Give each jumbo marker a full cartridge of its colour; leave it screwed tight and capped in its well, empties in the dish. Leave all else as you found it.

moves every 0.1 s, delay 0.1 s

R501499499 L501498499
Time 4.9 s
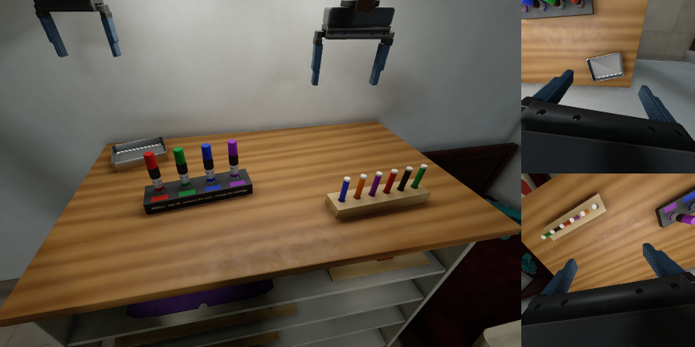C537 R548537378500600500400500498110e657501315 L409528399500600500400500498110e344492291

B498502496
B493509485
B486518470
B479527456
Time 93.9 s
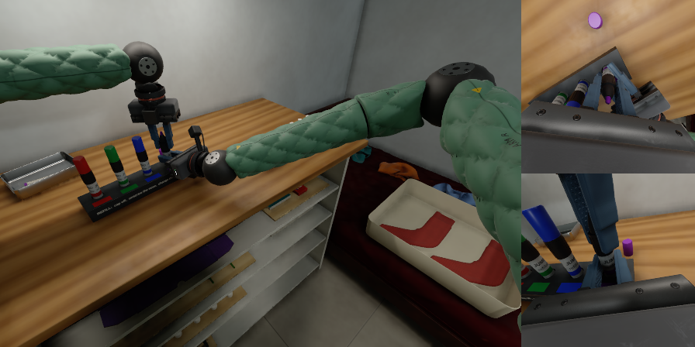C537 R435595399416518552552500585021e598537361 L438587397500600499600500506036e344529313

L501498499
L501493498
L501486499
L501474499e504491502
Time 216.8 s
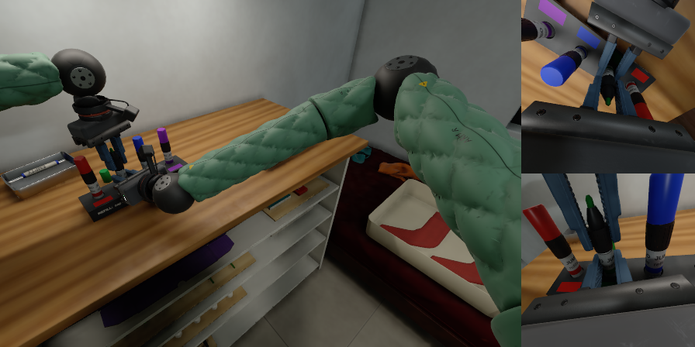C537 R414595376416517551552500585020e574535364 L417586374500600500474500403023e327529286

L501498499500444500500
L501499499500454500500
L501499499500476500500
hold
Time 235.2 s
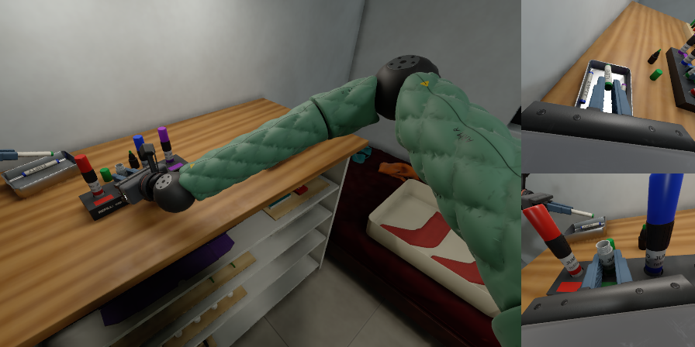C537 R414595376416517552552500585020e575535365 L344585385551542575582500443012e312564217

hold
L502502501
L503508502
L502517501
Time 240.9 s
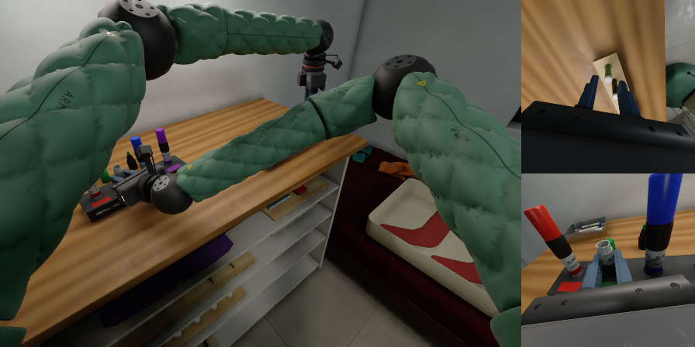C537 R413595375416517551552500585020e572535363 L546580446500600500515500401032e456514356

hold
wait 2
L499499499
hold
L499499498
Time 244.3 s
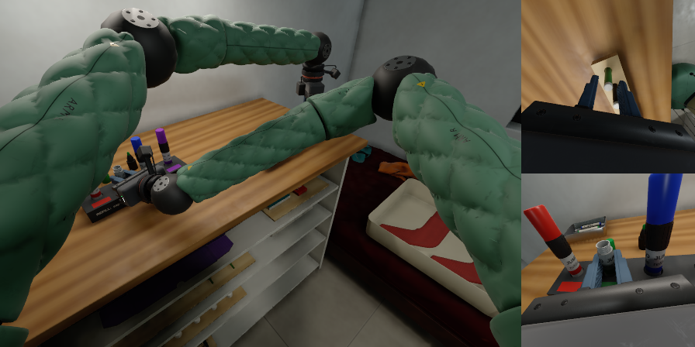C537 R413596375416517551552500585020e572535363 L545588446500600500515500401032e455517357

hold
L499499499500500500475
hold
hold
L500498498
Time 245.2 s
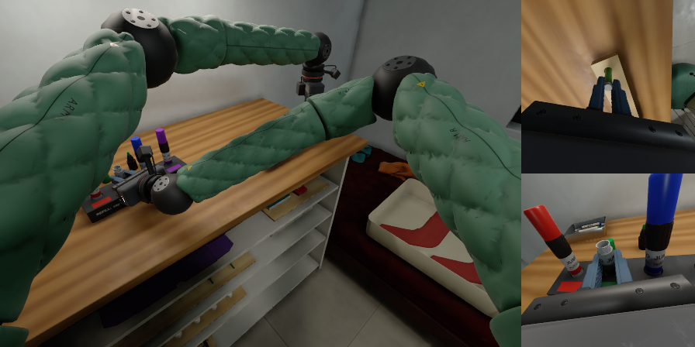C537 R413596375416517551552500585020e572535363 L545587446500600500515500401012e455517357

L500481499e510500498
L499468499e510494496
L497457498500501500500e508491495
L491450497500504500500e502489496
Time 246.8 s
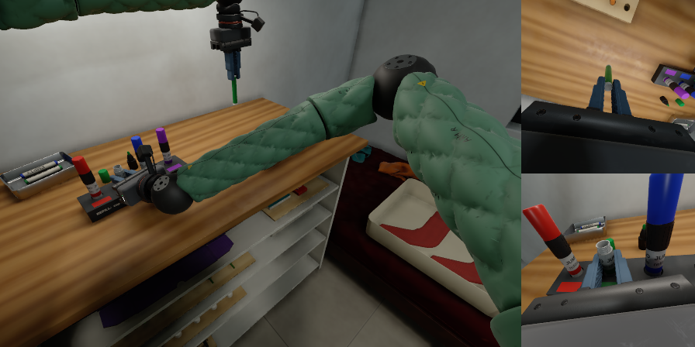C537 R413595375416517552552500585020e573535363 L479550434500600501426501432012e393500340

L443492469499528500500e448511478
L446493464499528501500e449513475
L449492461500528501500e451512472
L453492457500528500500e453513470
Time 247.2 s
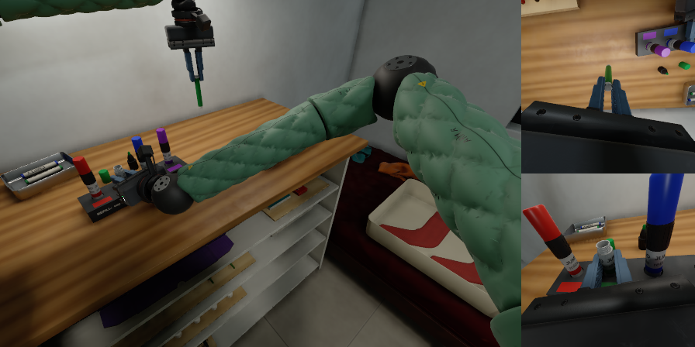C537 R413595375416517552552500585020e573535364 L456548419500600501405500468012e369503327

L455492454499528500500e454514468
L457493450499527501500e456515466
L458492448499527501500e457516463
L460493449499526500500e460518463
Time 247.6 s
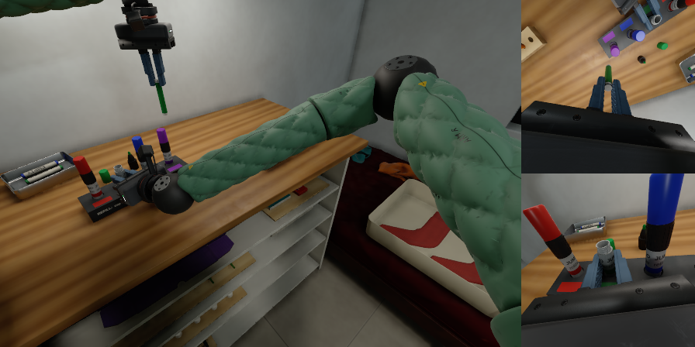C537 R413595375416517551552500585020e574535364 L437545399500600501400500508012e349508310

L462496450499526500500e463520463
L465504454499524500500e466522464
L468513458499521500500e470524466
L476523468499516501500
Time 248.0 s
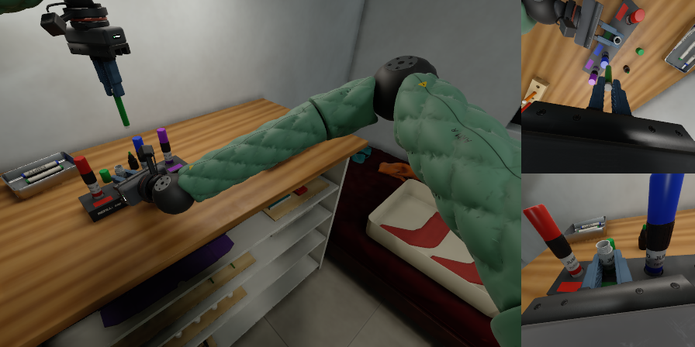C537 R414595375416517551552500585020e574535364 L423547382501600500408500538012e337514297

L484530477500511501500
L492533487500507500500
L496532493
L499524497e498509500
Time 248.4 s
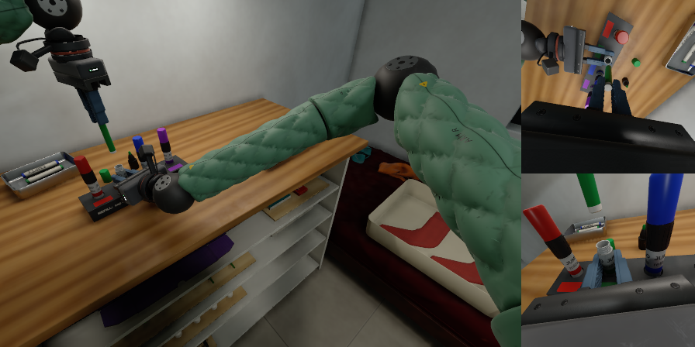C537 R414595376416517551552500585020e574535364 L416561374500600500415500552012e328525286

L501515498
L502506498500500500500
hold
hold
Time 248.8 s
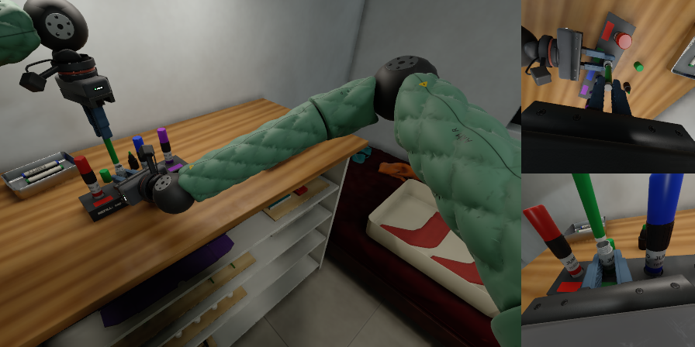C537 R414595376416517552552500585020e574535364 L416566373500600500415500552012e327526286

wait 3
L502497500
L503497500
hold
hold
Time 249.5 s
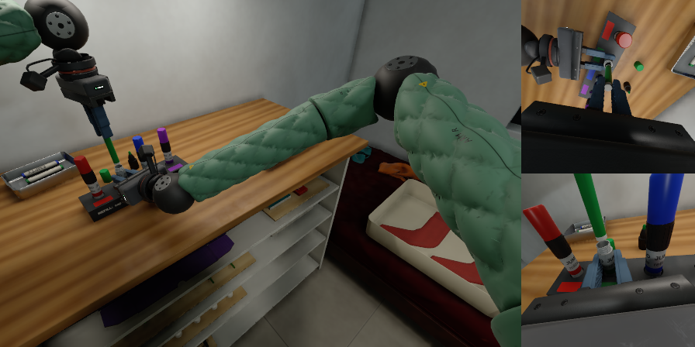C537 R414595376416517552552500585020e574535364 L417566374500600500415500552012e328526286

hold
L501502498
L501508498
L501516498
L501524499
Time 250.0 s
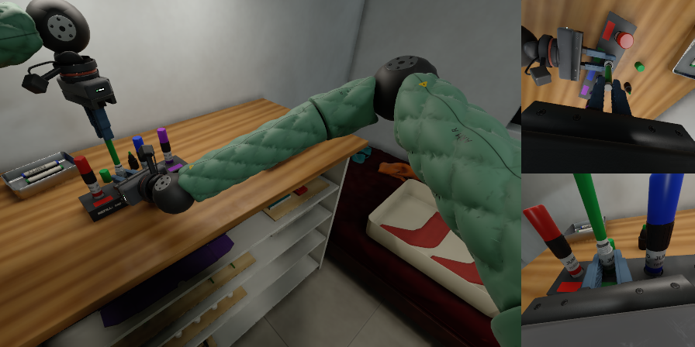C537 R414595376416517552552500585020e574535364 L417567374500600500415500552012e327526286

L501531499500501500500
L501537499e499512503
L501537498
L501533498
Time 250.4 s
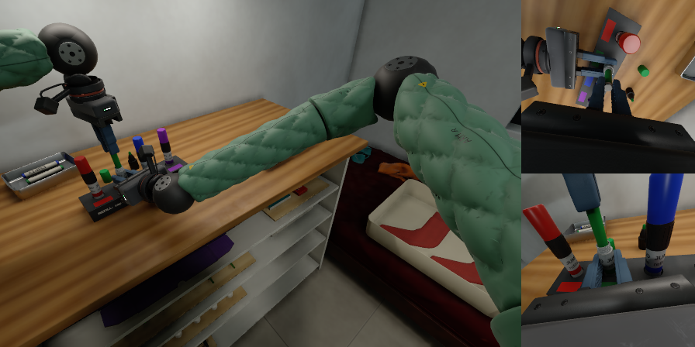C537 R413595376416517552552500585020e574535364 L417580374500600500415500553013e326531286

L501526499
L501520499
L501512498
hold
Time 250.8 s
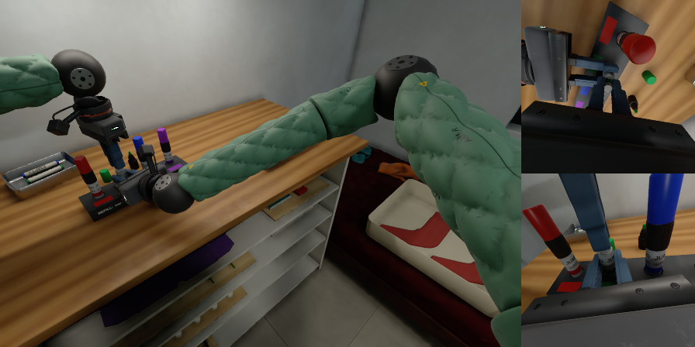C537 R414595376416517551552500585020e574535364 L417587374500600500415500553013e326533287

hold
L501505498
L501502498
L501499498
L501496498
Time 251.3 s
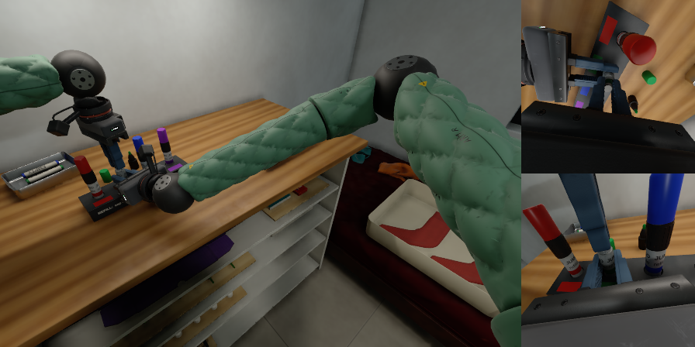C537 R413595376416518551552500585020e574535364 L417587374500600500415500553012e326533286

hold
hold
hold
L501496499500500500528
L501497499
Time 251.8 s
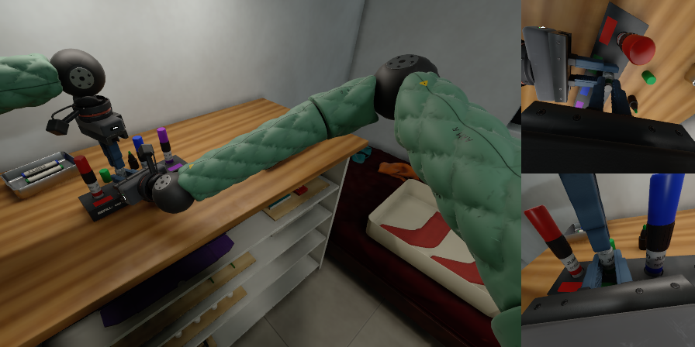C537 R414595375416517551552500585020e574535364 L417587373500600500415500553012e326533286

hold
hold
hold
hold
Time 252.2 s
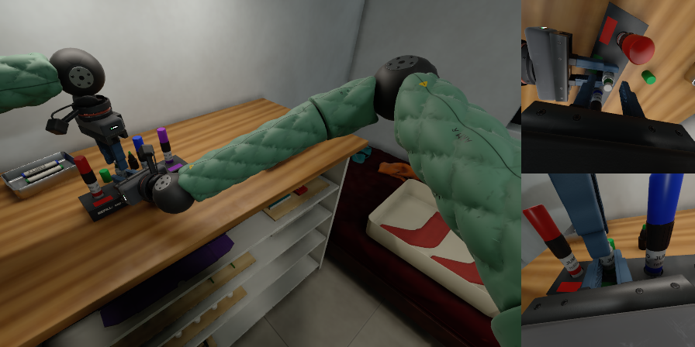C537 R414595376416517552552500585020e574535364 L417586373500600500415500553040e326533286

L501494499
L501486499
L501473500500496500500e504490504
L500459503500490500500e506484505
L498456509500479501500e508482508
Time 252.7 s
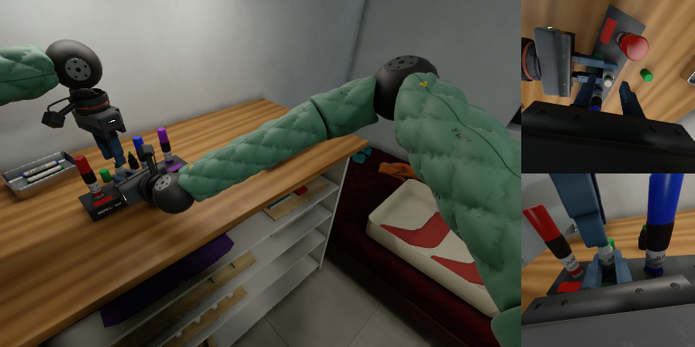C537 R414595376416517551552500585020e574535364 L417581373500600500414500551040e326531286

L496467515500465501500e509487511
L495483520500455500500e509491513
L494496522500451500500e508495513
L495505521500451500500e508496513
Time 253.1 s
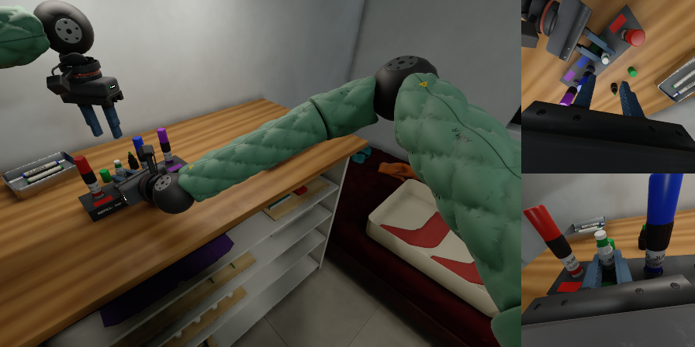C537 R414595376416517551552500585020e574535364 L414568381500600500400500498040e329524290

L495510520500452500500e507500513
L494513521501451500500e507501513
L495516521501452500500e508501514
L495518521500450500500e508503515
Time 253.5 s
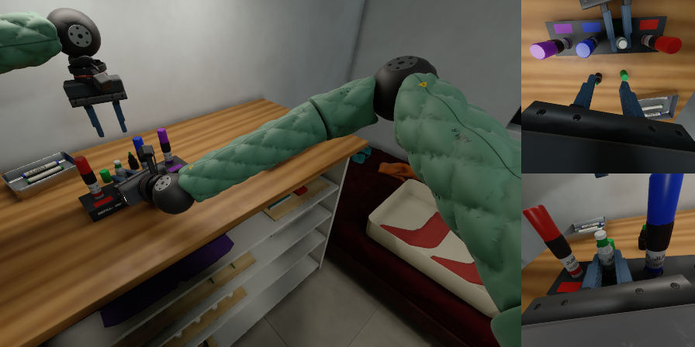C537 R414596376416517552552500585020e574535364 L412572389500600500420500440040e331524292

L495519520500451500500e508503515
L494523520500452501500e508503515
L495527520501453501500e509506517
L496526516501462500500e507507514
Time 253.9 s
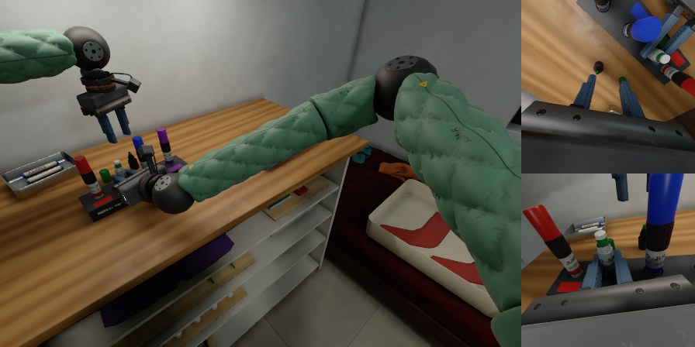C537 R414595375416517552552500585020e574535364 L409581398500600499479499402040e334524297

L498521509501478500500
L500512503501491500500
L501504500500497500500
L501499499
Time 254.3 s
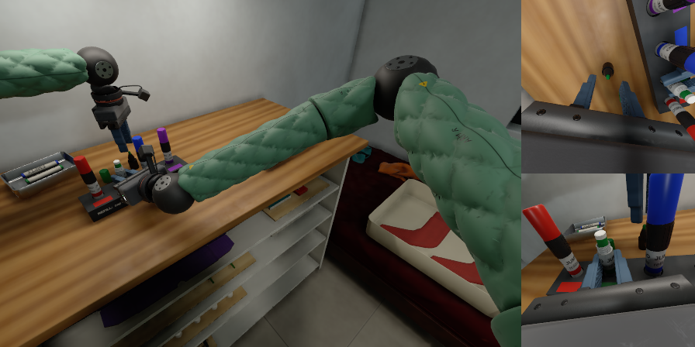C537 R414595375416517552552500585020e574535364 L408591403500600500517500401040e335526300

hold
hold
L501506499
L501515499
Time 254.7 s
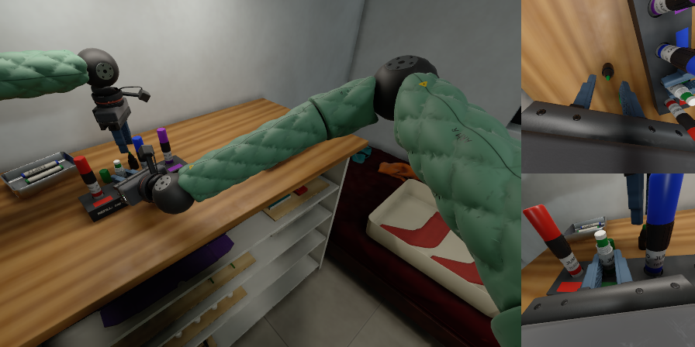C537 R414595375416517552552500585020e574535364 L408591403500600500517500402040e335526300

L501524499
L501529499
L502527499e503510508
L502520499
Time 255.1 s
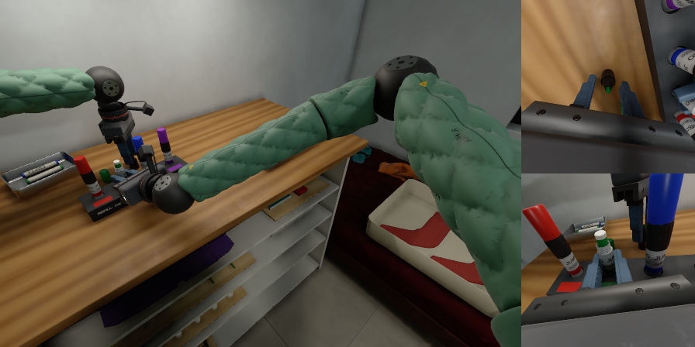C537 R414595375416517552552500585020e574535364 L408604403500600500517499402040e335530301

L502509499
hold
hold
hold
L501498499500500500460
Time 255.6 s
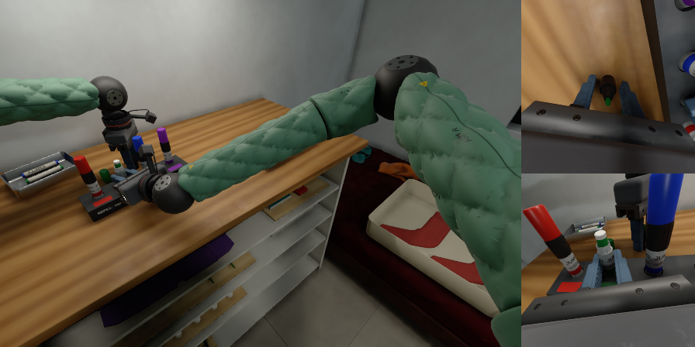C537 R414595375416517552552500585020e574535364 L408607403500600500517500401040e335531302

hold
hold
hold
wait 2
L500493499
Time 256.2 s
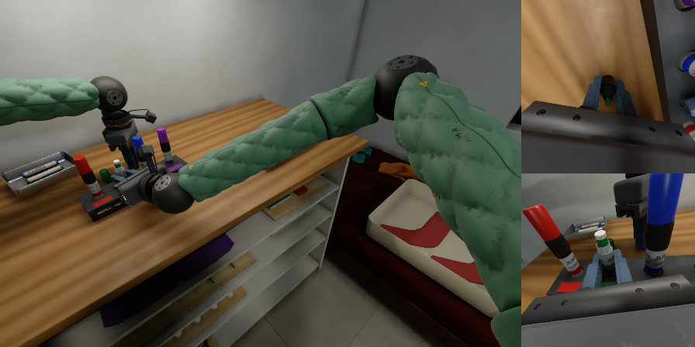C537 R414595375416517552552500585020e574535364 L408607403500600500517500401024e335531302

L500485499501500501500
L502471495501499501500
L505457489500498500500e500488496
L507449479500496500500e498485491
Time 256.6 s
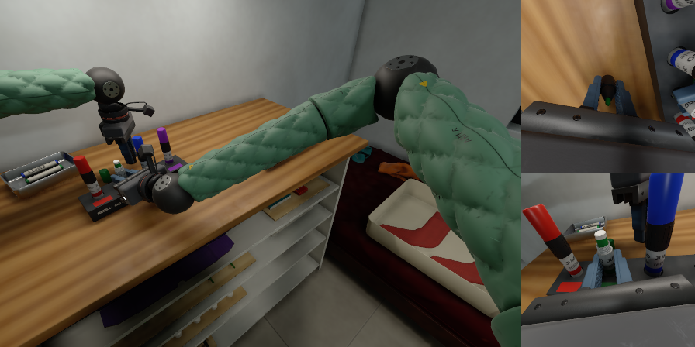C537 R414595375416517551552500585020e574535364 L409596401500600500519500402024e334528299

L509451468500493500500e495486486
L512457458499491500500
L514462453499489500500
L514476454499490500500
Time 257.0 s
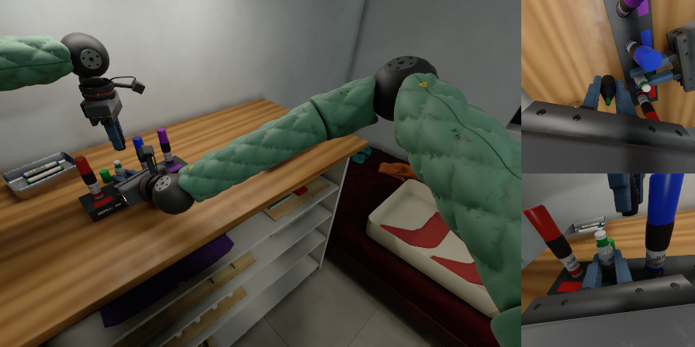C537 R414596375416517551552500585020e574535364 L413580388500600500528501404024e331523293

L513492460500491500500e493501486
L509505471499494500500
L505510486499497500500
L502509496
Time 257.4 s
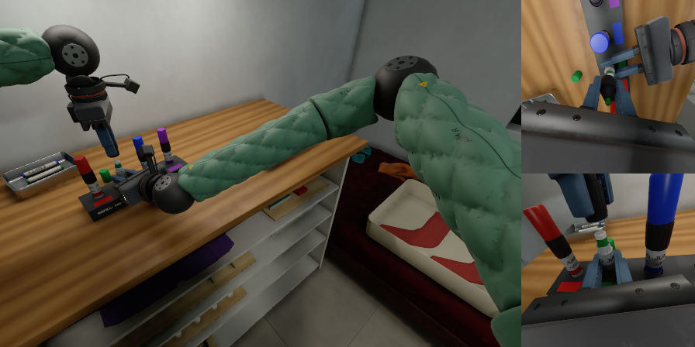C537 R414595376416517552552500585020e574535364 L417578374500600500539500408024e328523285

hold
hold
hold
hold
L501501500
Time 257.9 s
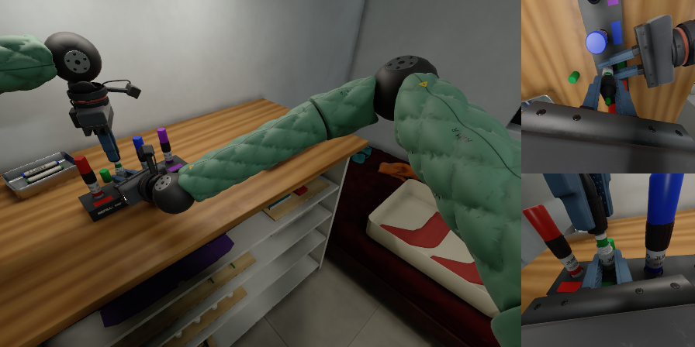C537 R414595376416517552552500585020e574535364 L417580374500600500539500408024e327524285

L501505500
L501509499
L501511499
L501510499
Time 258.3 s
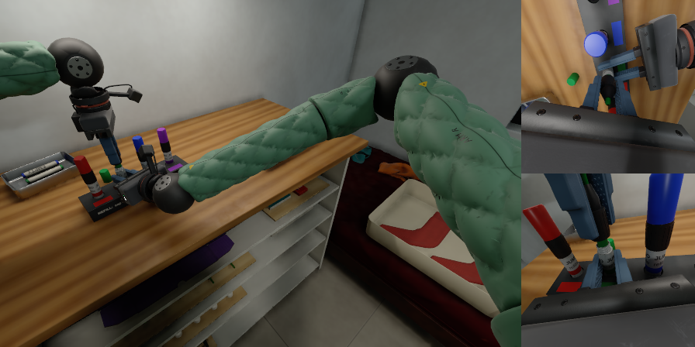C537 R414595376416517552552500585020e574535364 L417583374500600500539500408024e327525286

L501508499501502500500
L501504499501511500500
L501500499500524500500e501501503
L501500499500539500500
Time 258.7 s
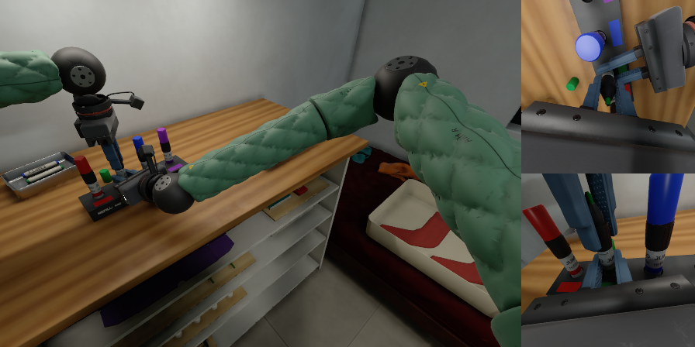C537 R414595376416517552552500585020e574535364 L417586374500600500529500404024e327527286

L501500500500550500500
L501500500500555500500e500506504
L501500500501556500500
L501500500501556500500e501504504
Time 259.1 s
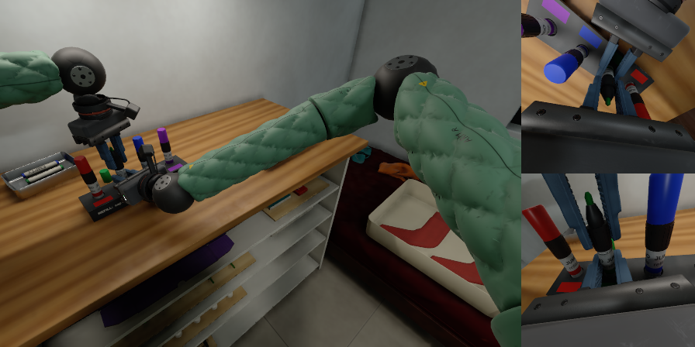C537 R414596376416518552552500585020e574535364 L417586374500600500459500409024e327528286

L501500500501556500500
L501500500501557500500e501505504
L502500500501557500500
L502500500501557500500
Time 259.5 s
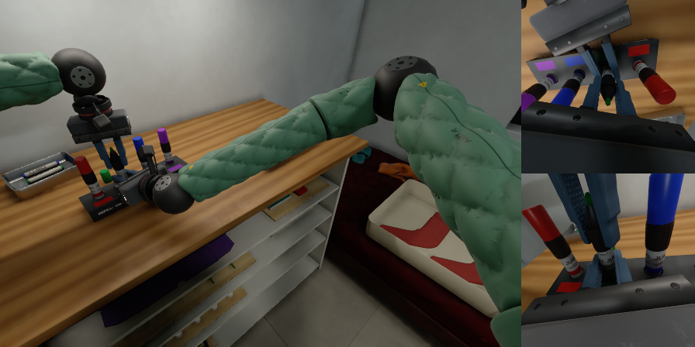C537 R414596376416517552552500585020e574535364 L417586374500600500403500477024e326530286

L502500500500557499500e501505504
L502500500500557499500
L502500500501556499500
L502500500501557499500e502504504
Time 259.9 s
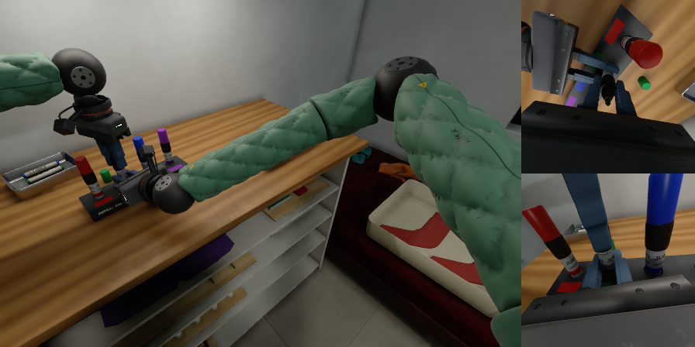C537 R414596376416517552552500585020e574536364 L417586374500600500417500556024e326532286

L502500500500556499500
L503500500500557500500
L503500500500557500500e501506505
L503500500500557499500
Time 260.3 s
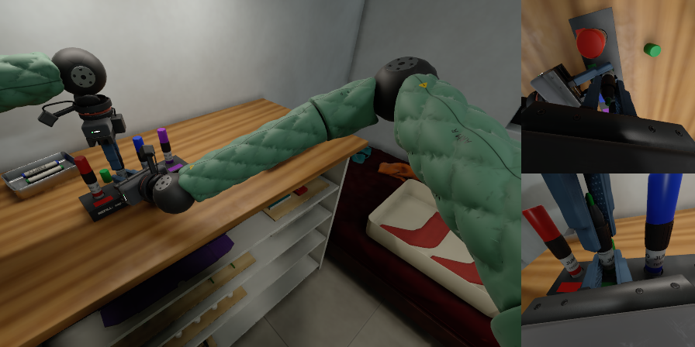C537 R414595376416517551552501585020e575536364 L417586374499600499474500597024e326532287

L502500499500556499500e501504503
L502500499500556499500
L502500499500556499500
L502500499500557500500e501505504
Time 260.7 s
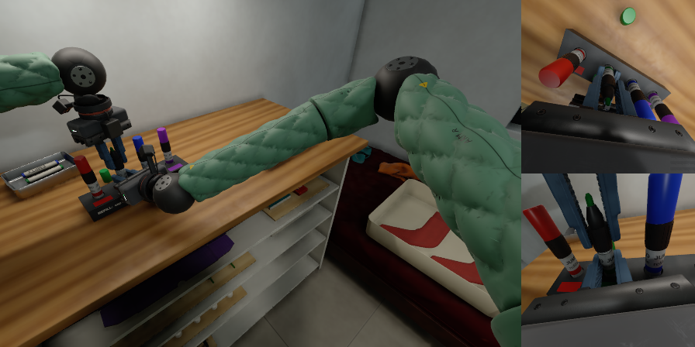C537 R414595376416517551552500585020e574535364 L417586374500600499560501580024e326534287

L502500499500557500500
L502500499500557500500e500505503
L502500499500557499500
L502500499500556499500e501503503
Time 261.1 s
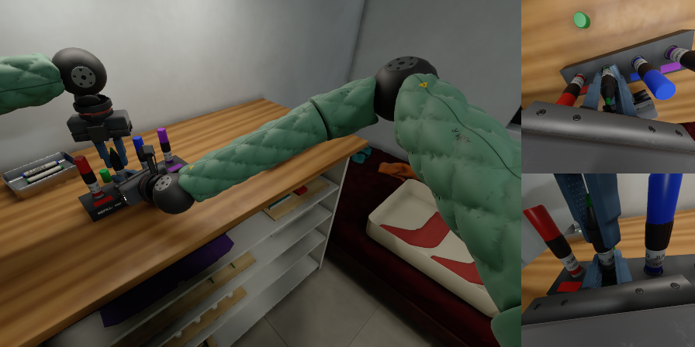C537 R414595376416517552552500585020e574536364 L417586374499600500598501520024e326535287

L501500499500557500500
L501500499500556500500
L501499499500540500500e501504503
L501499499500518500500
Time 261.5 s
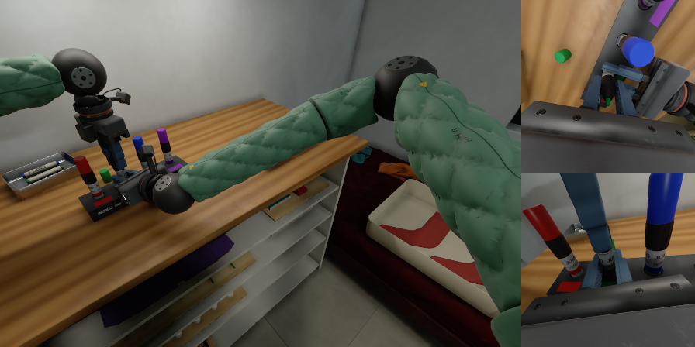C537 R414596376416517552552500585020e574535364 L417586374500600500583500445024e326537287

L501499499500505500500
hold
L501499499500500500510
L501499499500498500500
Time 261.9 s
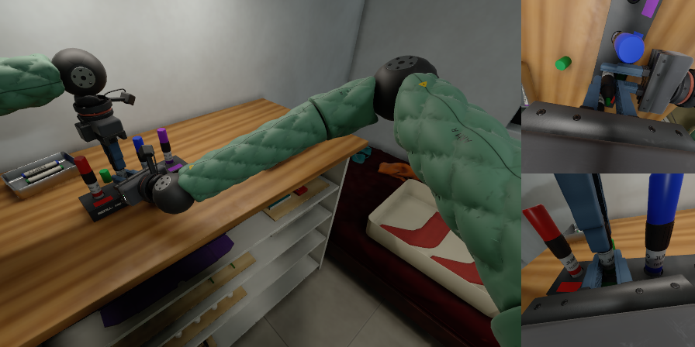C537 R414596376416517552552500585020e574535364 L417586374500600500578500438024e326536287

L501499499500496500500
L501499499500481500500
L501498499500461500500e502498503
L501498499500449500500
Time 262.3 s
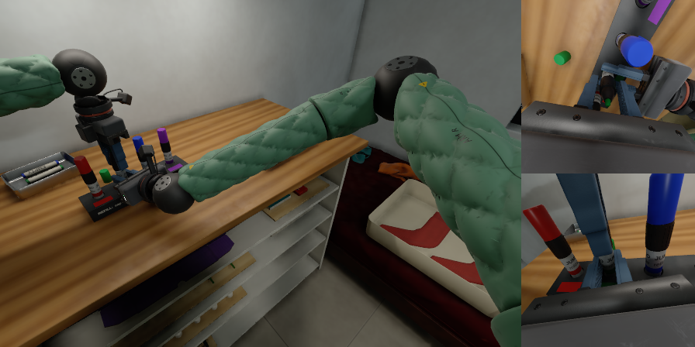C537 R414595376416517551552500585020e574535364 L417587374500600499593500463034e326536287

L501498499501445500500
L501499499500444501500e501500503
L501498499500444500500
L502498499500445500500e502497503
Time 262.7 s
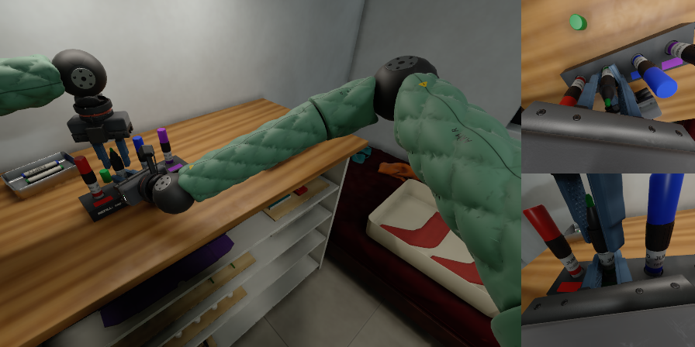C537 R414595376416517552552500585020e574535364 L417587374500600500591500541034e326535287

L501498499500444500500
L501498499500444500500e502495502
L501498499500443500500
L501498499500446501500
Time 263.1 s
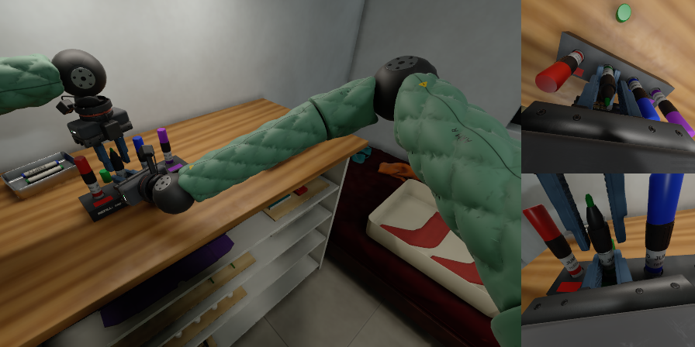C537 R414595376416517552552500585020e574535364 L417587374500600500531500595034e326533287

L501499499500446500500e502498503
L501499499500445500500
L501497499500445500500
L501498499500444500500e502498503
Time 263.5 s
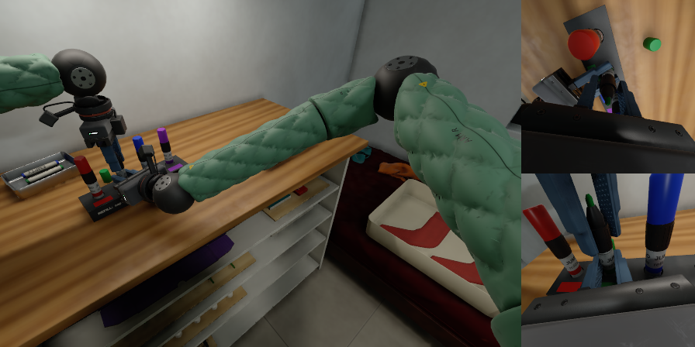C537 R414595376416517552552500585020e574535364 L417587374500600500453500588034e326533287

L501498499500445500500
L501498499500445500500e502497503
L501498499500445500500
L501498499500445500500e502497503
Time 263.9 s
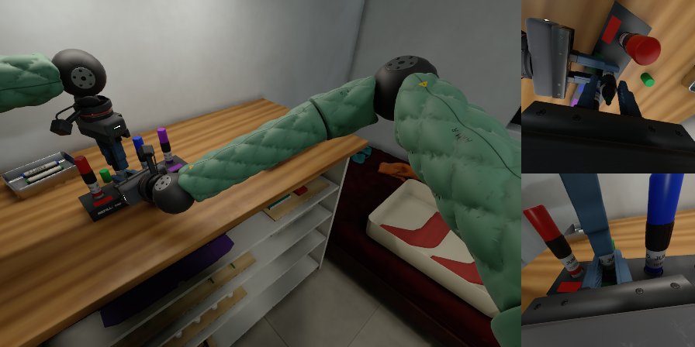C537 R414596376416517552552500585020e574535364 L417587374500600500404500528034e326531286

L501499499500444500500
L501498499500445500500e502498503
L501498499500444500500
L501498499500444500500e502495502
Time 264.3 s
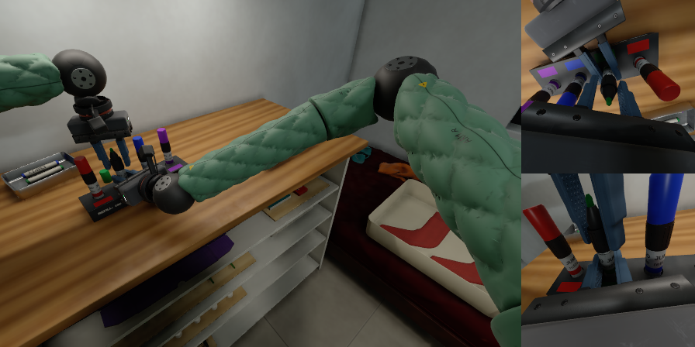C537 R414596376416517552552500585020e574535364 L417587374500600500414500450034e326530286

L501498499500444500500
L501498499500443500500
L501498499500444500500e502498503
L501499499500445500500
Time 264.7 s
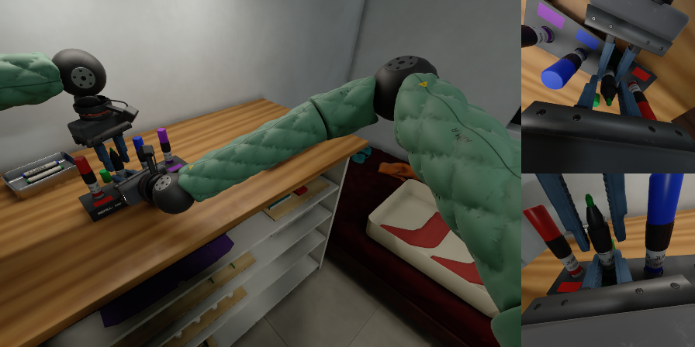C537 R414595376416517552552500585020e574535364 L417587374500600500479500402034e327528286

L501498499501446500500e503496503
L501499499500450501500
L501498499500468500500
L501498499500489500500
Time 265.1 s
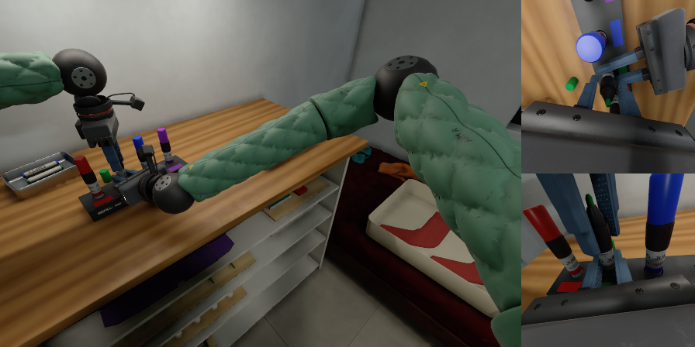C537 R414595376416517552552500585020e574535364 L417587374500600500543500410034e327526286

hold
L501498499
L501498499500501500466
L501498499500502500500
L500499499500508500500
